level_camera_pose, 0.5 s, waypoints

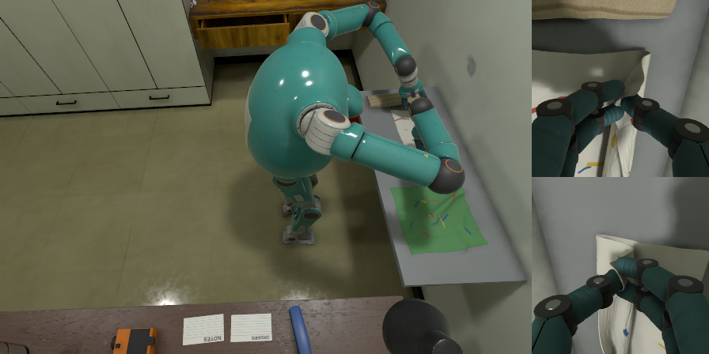R 584 945 713, 47 88 1, -88 47 -1, 0, tips 0 -4 145, 12 4 147, -12 2 146. L 591 952 931, 47 88 -1, 88 -47 3, 0, tips 0 9 146, 12 -5 147, -12 -4 147. Base. Camera 1840, -4 85 53, 100 5 0
R646736428547588501412547499000t500500500i500500500m500500500 L648738483547588499588453503000t500500500i500500500m500500500 B500500500

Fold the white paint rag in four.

R643738428549587501413549498000t500521487i500482490m500483491 L645739483550587499587450503000t500477487i500518491m500519490
